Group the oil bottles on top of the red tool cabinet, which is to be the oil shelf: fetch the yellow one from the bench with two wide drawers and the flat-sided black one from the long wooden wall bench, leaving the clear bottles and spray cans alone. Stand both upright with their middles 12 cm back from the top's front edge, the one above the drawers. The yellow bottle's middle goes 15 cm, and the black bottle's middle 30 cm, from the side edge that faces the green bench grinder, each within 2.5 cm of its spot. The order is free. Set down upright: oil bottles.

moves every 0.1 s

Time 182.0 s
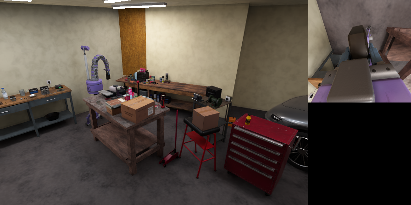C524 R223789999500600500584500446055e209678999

B424502498
B423502498
B423501498
B423501498
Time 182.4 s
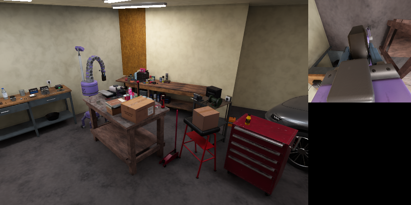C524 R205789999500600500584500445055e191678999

B422501498
B422502499
B423502499
B423502498
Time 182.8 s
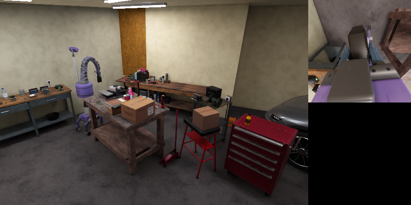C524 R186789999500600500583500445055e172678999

B423501498
B424501498
B425501498
B426502498
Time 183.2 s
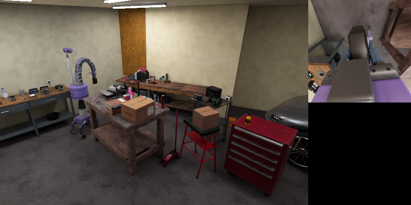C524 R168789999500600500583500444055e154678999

B427502499
B428502499
B429501499
B431501498
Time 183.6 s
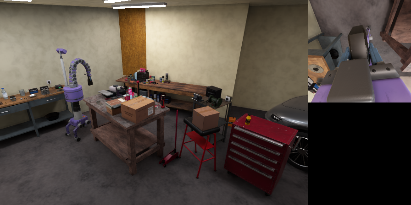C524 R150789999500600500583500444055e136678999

B433501498
B435501499
B437501499
B439501499
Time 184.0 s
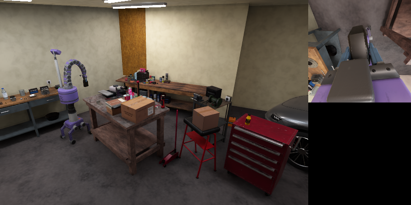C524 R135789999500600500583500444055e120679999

B442502498
B444502498
B446501499
B449501499
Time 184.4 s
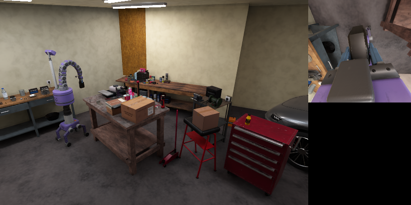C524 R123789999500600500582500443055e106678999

B452501499
B454501499
B457500499
B460500499
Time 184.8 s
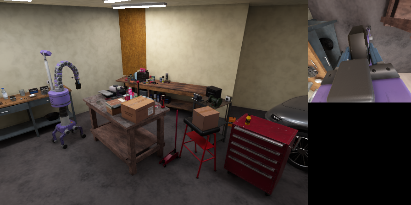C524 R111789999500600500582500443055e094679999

B464501499
B467501499
B470501500
B473500500
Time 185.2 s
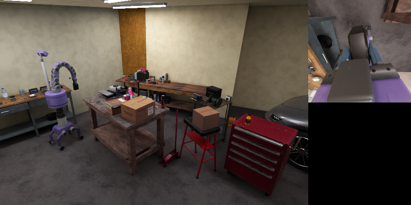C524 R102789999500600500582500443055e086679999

B477500499
B480500499
B484501500
B487500500
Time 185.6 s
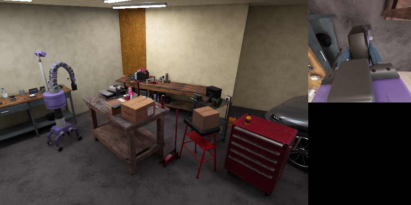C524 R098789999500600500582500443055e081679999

B491500500
B494500500
hold
hold
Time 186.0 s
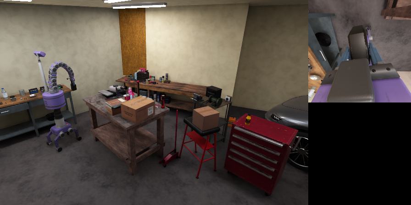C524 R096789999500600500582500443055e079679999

hold
hold
B498498500
B495494500
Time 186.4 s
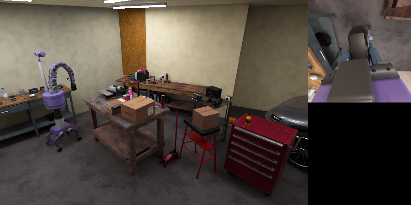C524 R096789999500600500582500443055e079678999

B492488499
B489483499
B486479499
B483475499
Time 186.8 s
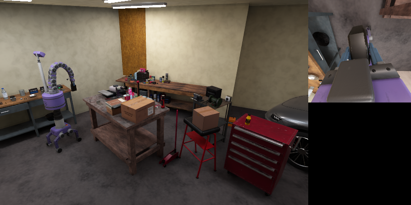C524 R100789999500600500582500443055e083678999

B480470498
B476466498
B474463498
B471460497
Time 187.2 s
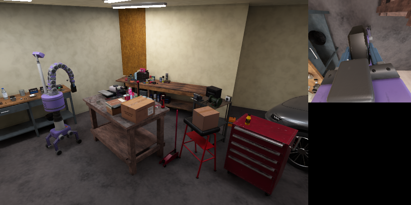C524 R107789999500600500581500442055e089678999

B469456497
B467452497
B465449497
B463447497
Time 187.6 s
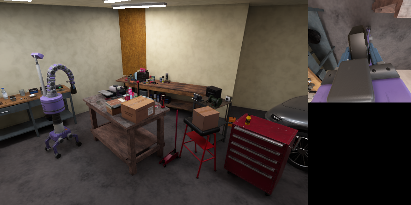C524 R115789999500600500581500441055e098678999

B461445497
B460442497
B459441496
B458440496
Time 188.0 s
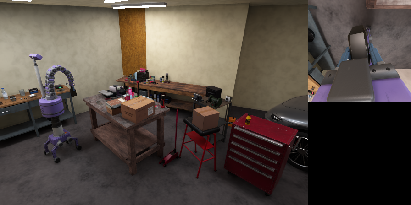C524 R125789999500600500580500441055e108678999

B457439496
B457438497
B457438497
B457438496
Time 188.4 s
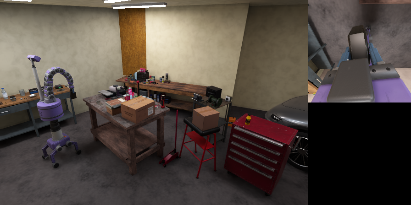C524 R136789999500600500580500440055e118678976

B458439496
B459441496
B460442497
B460443497
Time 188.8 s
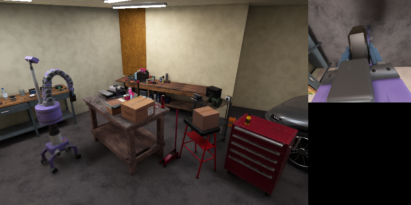C524 R148789975500600500579500439055e128678946

B462445497
B464448497
B465450497
B467453497
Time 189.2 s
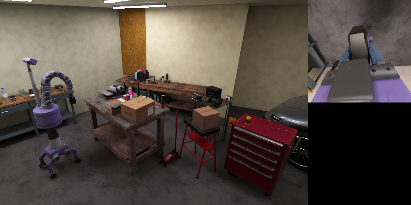C524 R157789948500600500578500438055e137678919

B470457497
B472460497
B475464498
B478468498
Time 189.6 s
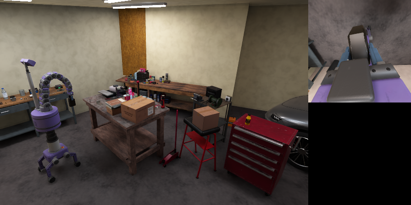C524 R164789928500600500578500437055e144679898

B480472498
B483476499
B487480499
B490485499
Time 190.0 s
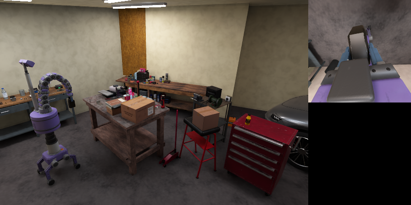C524 R168789916500600500578500437055e147678886

B493490499
B496495500
B499498500
B500497500
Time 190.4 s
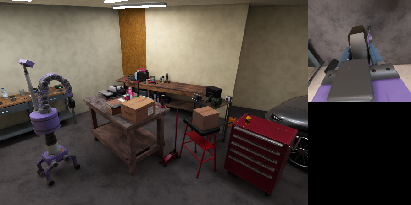C524 R168789914500600500578500437055e148678883

B501494500
B501489500
B501485499
B501481499
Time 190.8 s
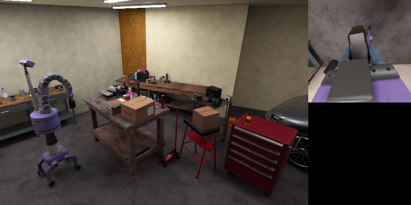C524 R172789912500600500578500437055e152678880

B502478499
B502475499
B502472499
B502469499
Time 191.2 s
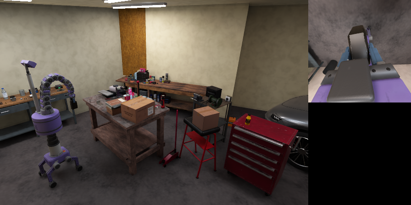C524 R182789905500600500577500437055e161678873

B503466498
B503462498
B503459498
B503456498
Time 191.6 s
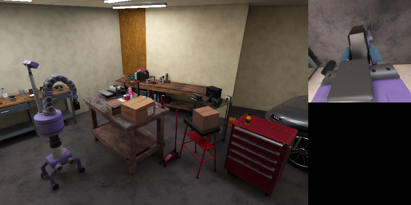C524 R196789895500600500577500436055e175678864

B504453498
B504450498
B504447498
B504444498
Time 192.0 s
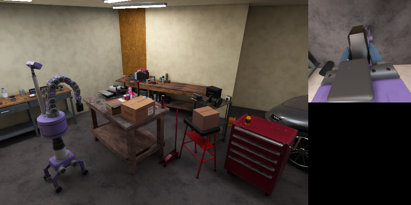C524 R214789882500600500577500436055e192678851

B504442498
B504440497
B505438497
B505436497
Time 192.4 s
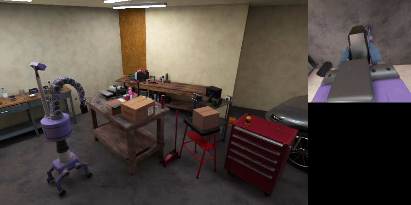C524 R236789866500600500576500435055e214678836

B505433497
B505431497
B505430497
B505429497
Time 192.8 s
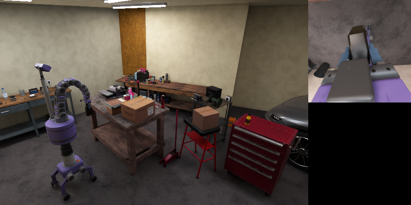C524 R258789850500600500576500435055e238678818

B505427497
B505426497
B505425497
B506424497
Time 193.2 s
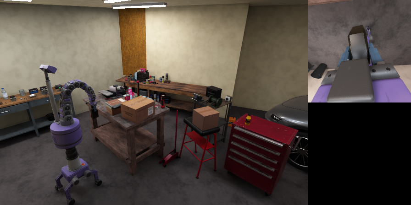C524 R284789830500600500575500434055e263678798

B506424497
B506423496
B505423496
B505423497
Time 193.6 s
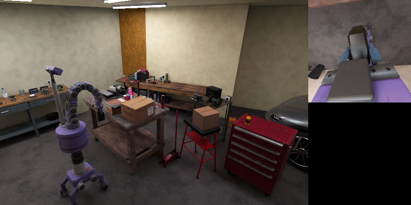C524 R314789807500600500574500433055e290678778

B506423497
B506423497
B506423497
B505424497
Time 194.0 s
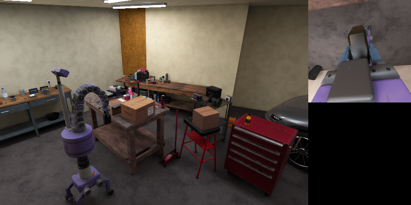C524 R341789786500600500574500432055e317678757

B505425496
B505425496
B506426497
B506428497
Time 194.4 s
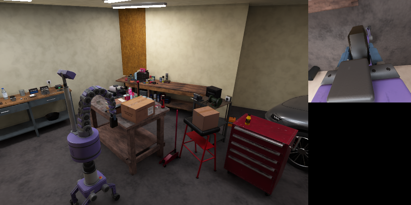C524 R367789765500600500573500432055e342678736

B505429497
B505431497
B505432497
B505434497
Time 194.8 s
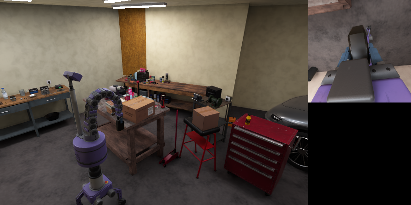C524 R391789745500600500572500431055e366678717

B505436497
B505438498
B504440498
B504443497
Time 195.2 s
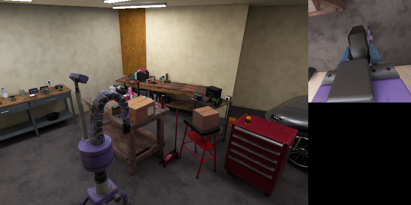C524 R412789728500600500572500430055e387678700

B504446497
B504448498
B503451498
B503454498
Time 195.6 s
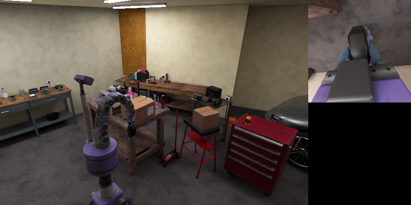C524 R430789713500600500571500430055e405678685

B503457498
B503459498
B503462499
B503466499
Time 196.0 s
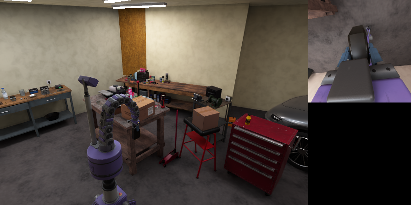C524 R442789703500600500571500430055e419678673

B502470499
B502473499
B502476499
B502480499
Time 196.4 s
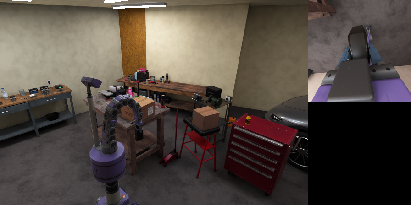C524 R452789694500600500571500429055e428678665

B501484499
B501487499
B501490499
B500494500
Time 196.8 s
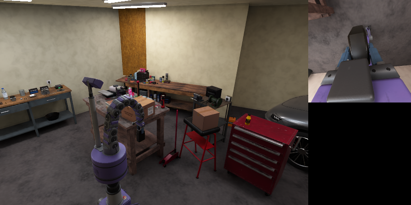C524 R456789690500600500571500429055e432678661

hold
hold
hold
hold
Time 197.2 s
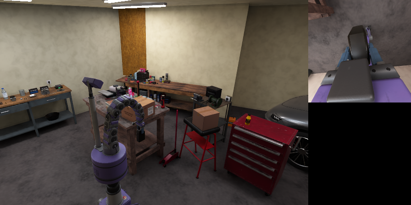C524 R456789690500600500571500429055e433678661

hold
hold
hold
B503498500
B506497500
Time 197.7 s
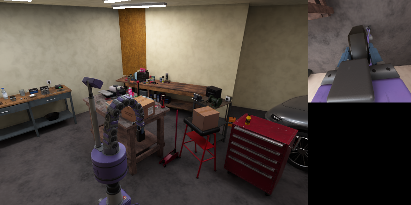C524 R456789690500600500571500429055e433678660

B509495500
B511493500
B514490500
B517489499
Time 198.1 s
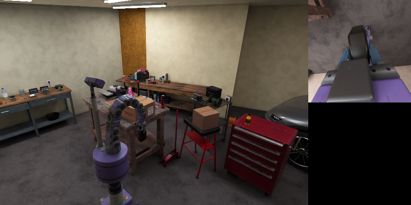C524 R460789692500600500571500429055e439678662

B520487499
B523486500
B525484500
B528482499
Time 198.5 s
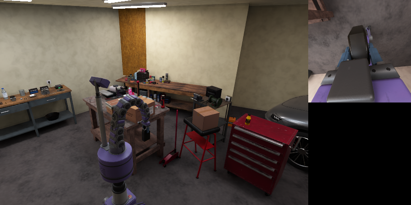C524 R472789694500600500571500429055e450678664

B531481499
B533479500
B536477500
B538476499
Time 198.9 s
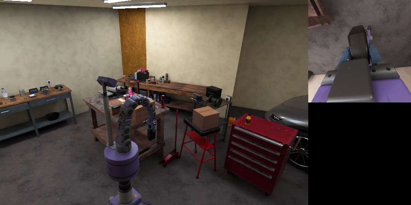C524 R489789698500600500570500429055e466679667

B541474499
B543473499
B545471499
B547470499
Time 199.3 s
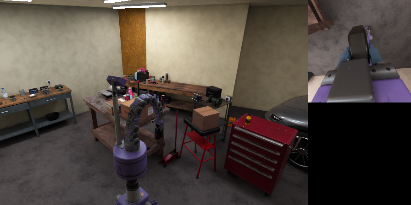C524 R510789702500600500570500429055e488678672

B549469499
B551468499
B552466499
B554465499
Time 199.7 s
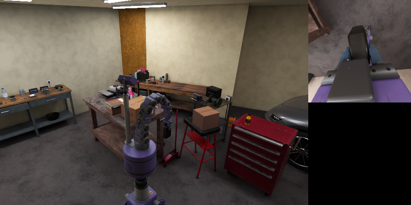C524 R535789707500600500570500429055e513678677

B556464499
B558463499
B559463499
B560462499
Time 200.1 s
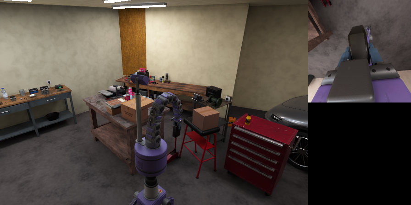C524 R561789712500600500570500428055e542678683

B561461499
B562460499
B563460499
B564460499
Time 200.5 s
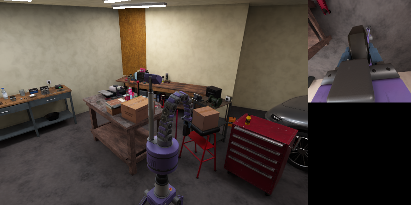C524 R596789719500600500570500428055e573678689

B565459499
B565458499
B565458499
B565458498
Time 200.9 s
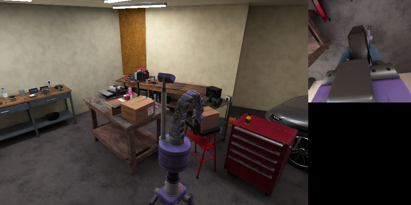C524 R628789725500600500569500428055e605678695

B566458498
B566459499
B565459499
B565458499
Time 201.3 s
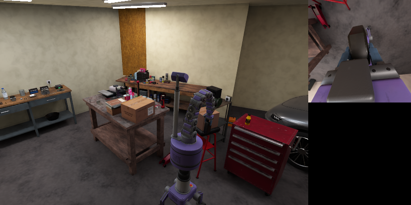C524 R657789731500600500569500428055e638678702

B565458499
B564459499
B563460499
B563460499
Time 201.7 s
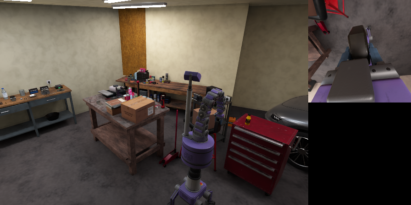C524 R694789737500600500569500427055e670678708

B562461499
B560462499
B559462499
B558463499
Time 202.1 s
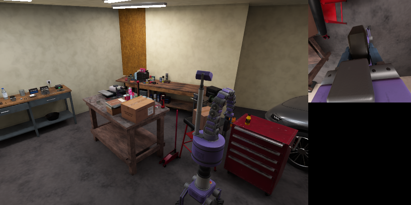C524 R721789742500600500569500427055e701678713

B557464499
B555465498
B554465499
B552466499
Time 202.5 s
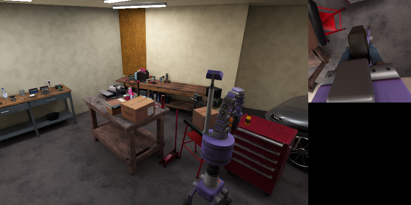C524 R753789748500600500568500427055e729678719

B550468499
B548470499
B546471499
B544472499
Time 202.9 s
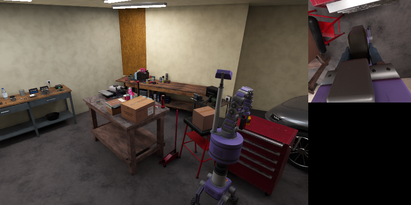C524 R775789751500600500568500427055e753678723

B541474499
B539475500
B537476500
B535478499
